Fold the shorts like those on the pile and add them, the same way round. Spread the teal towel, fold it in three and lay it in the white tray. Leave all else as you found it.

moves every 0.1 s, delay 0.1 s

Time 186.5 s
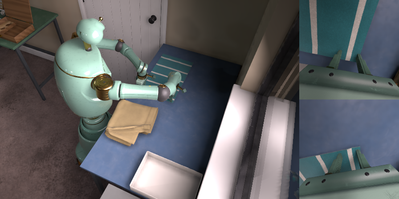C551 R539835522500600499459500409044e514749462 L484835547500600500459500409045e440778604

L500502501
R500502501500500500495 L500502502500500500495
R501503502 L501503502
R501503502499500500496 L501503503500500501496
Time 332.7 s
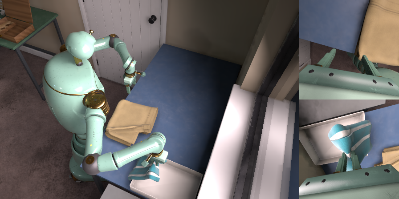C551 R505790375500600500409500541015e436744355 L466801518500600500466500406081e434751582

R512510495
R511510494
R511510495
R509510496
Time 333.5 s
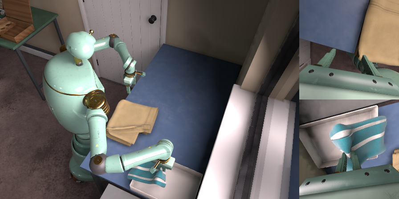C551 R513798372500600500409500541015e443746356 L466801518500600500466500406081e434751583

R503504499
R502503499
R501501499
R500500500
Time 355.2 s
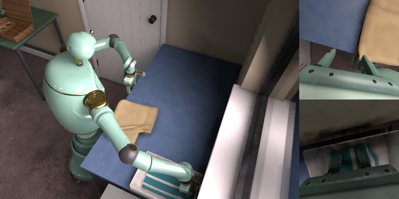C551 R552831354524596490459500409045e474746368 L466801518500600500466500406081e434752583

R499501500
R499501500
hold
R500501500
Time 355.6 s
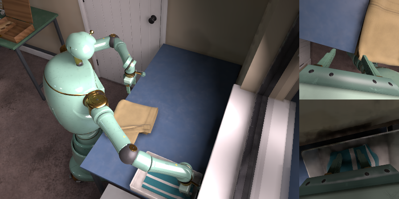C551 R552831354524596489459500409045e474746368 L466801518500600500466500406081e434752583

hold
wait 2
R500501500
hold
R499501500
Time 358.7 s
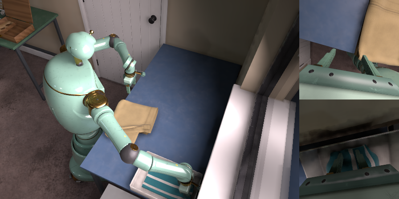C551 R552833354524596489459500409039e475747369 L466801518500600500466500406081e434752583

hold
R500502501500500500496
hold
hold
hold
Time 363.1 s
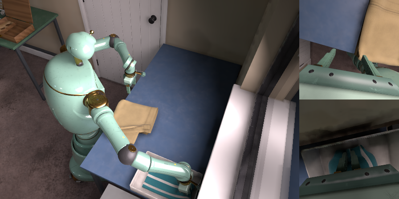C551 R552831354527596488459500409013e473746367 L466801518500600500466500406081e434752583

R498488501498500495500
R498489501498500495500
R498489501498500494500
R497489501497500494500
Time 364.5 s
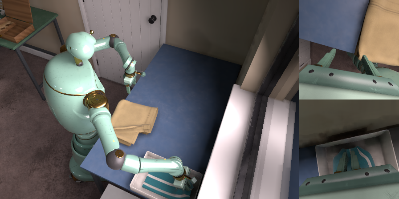C551 R550822355541589482459500409012e461744361 L466801518500600500466500406081e434752583

hold
R499500500500500500497
hold
hold
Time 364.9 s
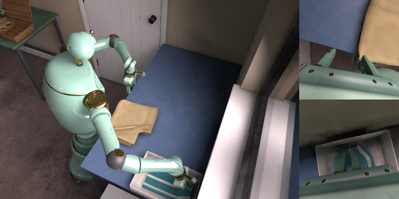C551 R550822355541589482459500409014e461744361 L466801518500600500466500406081e434752583

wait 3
R500499500500500500503
hold
R500499500500500499497
hold
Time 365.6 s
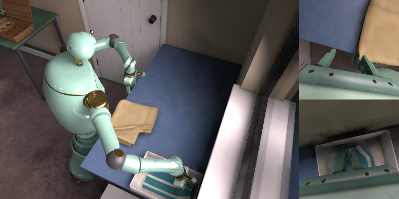C551 R550822355541589482459500409017e461744361 L466801518500600500466500406081e434752583

hold
hold
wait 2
R499500500500500500516
hold
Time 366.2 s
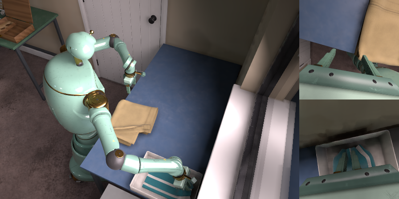C551 R550822355542589482459500409014e460744361 L466801518500600500466500406081e434752583

hold
hold
R500499500500500500529
hold
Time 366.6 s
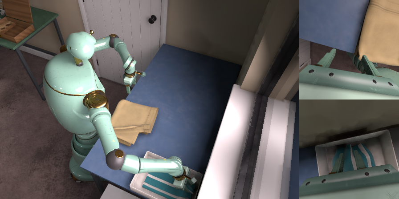C551 R550822355542589482459500409045e460744361 L466801518500600500466500406081e434752583

hold
hold
R499499500500500500536
hold
hold
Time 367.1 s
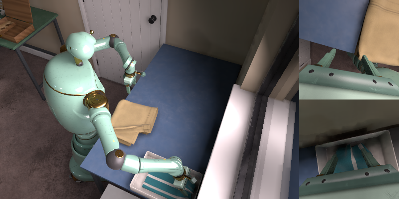C551 R550822355542589482459500409089e460744361 L466801518500600500466500406081e434752583

hold
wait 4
R501500501500500501495
R502501501501500502485
R503503501502501504500
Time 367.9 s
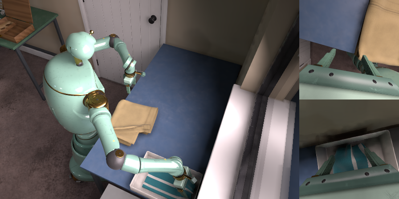C551 R550822355541589482459500409080e461744361 L466801518500600500466500406081e434752583

R504504500502501506489
R504505501502500506500
R503506501503500506494
R502506500503500505500
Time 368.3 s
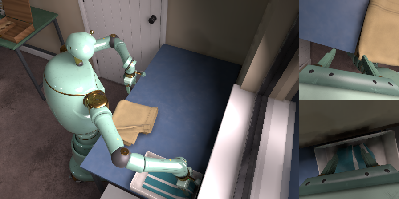C551 R552824355533593485459500409063e466745363 L466801518500600500466500406081e434752583

R502507500502500504500
R501508500501500503500
R501508500501500502500
R500510500501500502500
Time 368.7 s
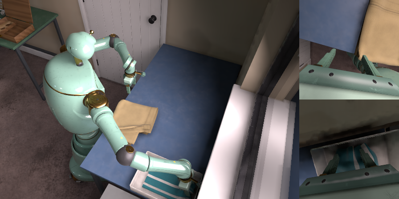C551 R553827356528595487458500409063e471745366 L466801518500600500466500406081e434752583

R500511499501500502500
R500508499
R499505500500500501497
R499502500500500501508
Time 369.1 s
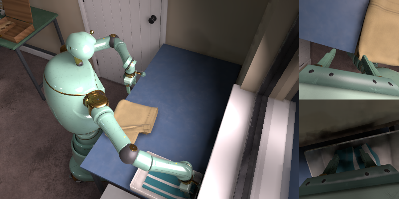C551 R553831355525596489459500409063e474746368 L466801518500600500466500406081e434752583

hold
R500501500
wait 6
R499502500
hold
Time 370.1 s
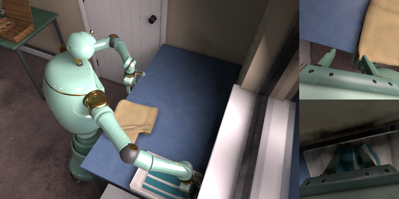C551 R553832355525596489459500409061e475747369 L466801518500600500466500406081e434752583

hold
R500502500
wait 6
R500503500
hold
R499502500
hold
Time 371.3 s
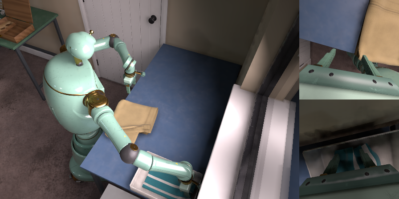C551 R553832355525596489459500409061e475747369 L466801518500600500466500406081e434752583

hold
hold
R500502500500500500504
R500502499
hold
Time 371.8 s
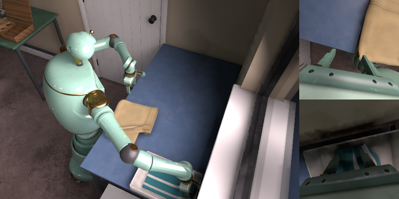C551 R553832355525596489459500409065e475747369 L466801518500600500466500406081e434752583

hold
R499502499500500500504
hold
R499502499500500501504
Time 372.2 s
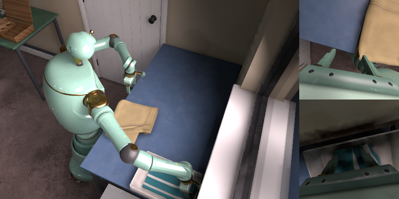C551 R553832355525596489459500409069e475747369 L466801518500600500466500406081e434752583

hold
R500503499500500500504
hold
R499502499500500500504
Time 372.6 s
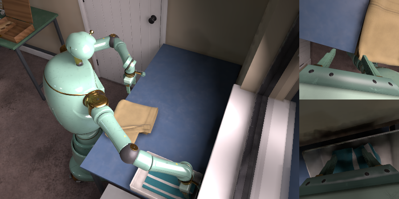C551 R553832355525596489459500409077e475747369 L466801518500600500466500406081e434752583

hold
R499502499500500500504
hold
R500502499500500500504
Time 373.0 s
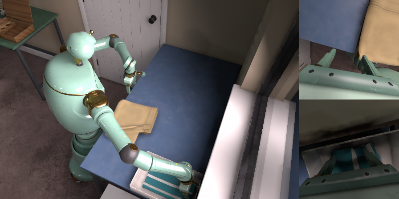C551 R552832355525596489459500409084e475747368 L466801518500600500466500406081e434752583

hold
R499503499500500500505
hold
R499502499500500501505
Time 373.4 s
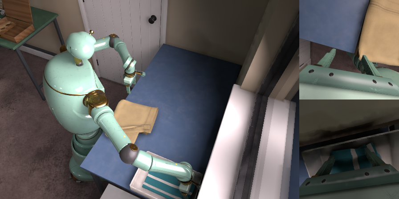C551 R552832355525596489458500409091e475747368 L466801518500600500466500406081e434752583

hold
R500502499500500500500
hold
R499503499
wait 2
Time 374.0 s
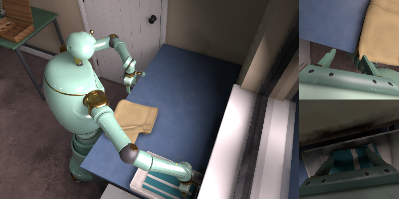C551 R552832355525596489458500409095e475747369 L466801518500600500466500406081e434752583

R499500499
R499496499
R499491499
R498486500500499500497
R496485502
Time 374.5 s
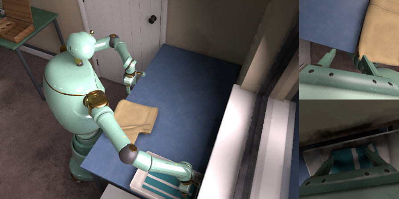C551 R552830354525596489458500409096e474746368 L466801518500600500466500406081e434752583

R493487503500500500496
R489490505
R484494507500500500495
R479495509
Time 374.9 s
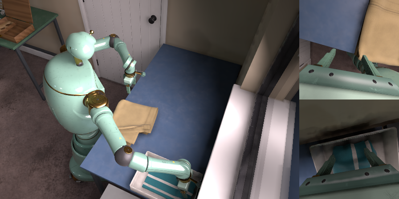C551 R549825356525596489459500409089e469745365 L466801518500600500466500406081e434752583

R476496510500500500495
R477498510
R478500510500500500497
R477501510
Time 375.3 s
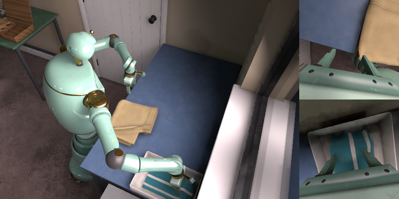C551 R540823359525596488459500409079e459743360 L466801518500600500466500406081e434752583

R477502510500500501497e481501494
R477504510e482500495
R479506510501500500497
R482508508
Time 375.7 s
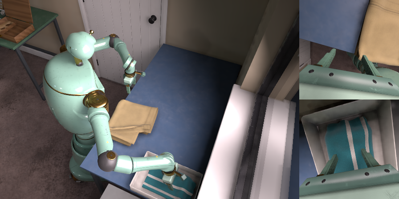C551 R530824364525596488459499409073e452742358 L466801518500600500466500406081e434752583

R487509506
R492511504
R496512502
R498510501
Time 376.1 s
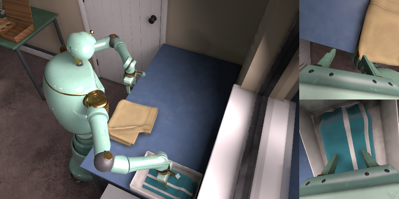C551 R524829366525596488459500409070e449742357 L466801518500600500466500406081e434752583

R499507500
hold
hold
hold
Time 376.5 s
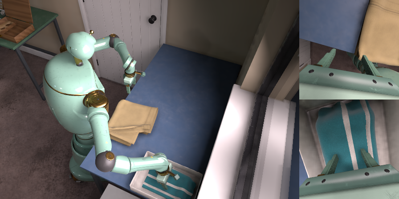C551 R524832367525596489459500409070e450742357 L466801518500600500466500406081e434752583

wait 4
R499502500
hold
R500500499
hold
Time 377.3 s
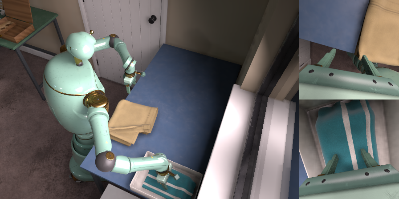C551 R524832367525596489459500409070e450742357 L466801518500600500466500406081e434752583

R499501500
R499502500
hold
hold
hold
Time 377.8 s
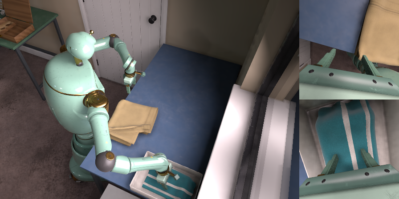C551 R524832367525596489459500409070e450742357 L466801518500600500466500406081e434752583

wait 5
R499501500
R497501501
R495501501
R494501502
R494501502
R495501502
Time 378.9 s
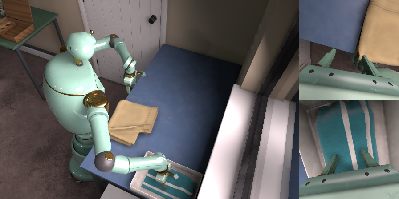C551 R523832367526596489459500409070e449742357 L466801518500600500466500406081e434752583

R495501502
R495501502
R494501502
R494501502
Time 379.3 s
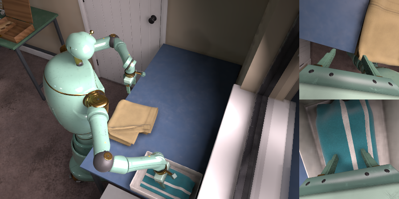C551 R521832368526596489459500409070e448741357 L466801518500600500466500406081e434752583

R494501502
R495502502
R495502502
R494501502
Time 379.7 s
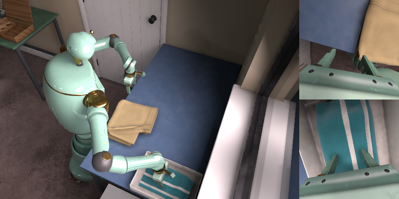C551 R519832369526596489459500409070e446741356 L466801518500600500466500406081e434752583

R494501502
R495501502
R496501502
R497502501
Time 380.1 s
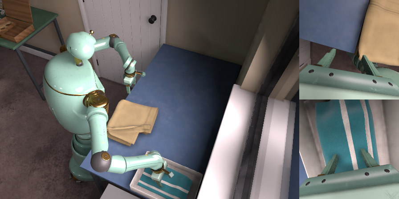C551 R517832370526596489459500409070e445740356 L466801518500600500466500406081e434752583

hold
hold
hold
R497501501
R495501501
